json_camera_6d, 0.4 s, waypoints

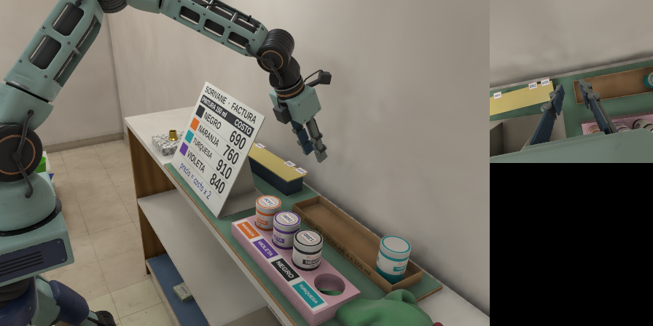R 167 -33 971, 38 68 63, 55 38 -74, 38. Base. Camera 597, 1 -89 -46
{"arm": {"position": [0.167, -0.033, 0.971], "rotation": [0.747, -0.623, 0.231, 0.548, 0.381, -0.744], "gripper": 0.038}, "base": [0.000, 0.000, 0.000]}

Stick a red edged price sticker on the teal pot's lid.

{"arm": {"position": [0.172, -0.049, 1.061], "rotation": [0.749, -0.615, 0.247, 0.556, 0.379, -0.740], "gripper": 0.038}, "base": [0.000, 0.000, 0.000]}
